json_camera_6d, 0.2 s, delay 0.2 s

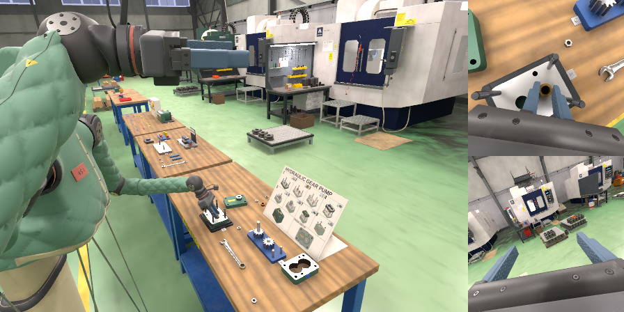R -4 -152 387, 98 -5 18, 18 47 -86, 110. L -94 314 1415, 53 82 22, -21 38 -90, 23. Base. Camera 881, -5 -92 -38
{"right": {"position": [-0.004, -0.152, 0.387], "rotation": [0.042, -0.882, -0.469, 0.181, 0.469, -0.865], "gripper": 0.110}, "left": {"position": [-0.094, 0.314, 1.415], "rotation": [0.821, -0.434, -0.371, -0.206, 0.380, -0.902], "gripper": 0.023}, "base": [0.000, 0.000, 0.000]}

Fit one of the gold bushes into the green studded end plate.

{"right": {"position": [-0.004, -0.152, 0.387], "rotation": [0.041, -0.882, -0.470, 0.181, 0.469, -0.864], "gripper": 0.110}, "left": {"position": [-0.094, 0.318, 1.417], "rotation": [0.821, -0.434, -0.371, -0.206, 0.380, -0.902], "gripper": 0.038}, "base": [0.000, 0.000, 0.000]}
